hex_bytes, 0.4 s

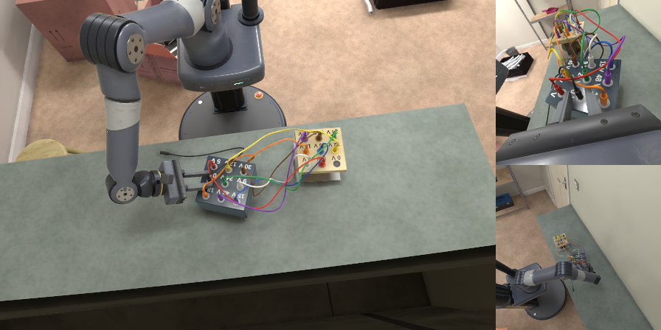R -183 850 288, 81 53 23, 28 0 -96, 26. Base. Camera 968, -7 93 36, 100 8 0

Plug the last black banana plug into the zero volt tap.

8877C55B67FA5E6870C2E800800800
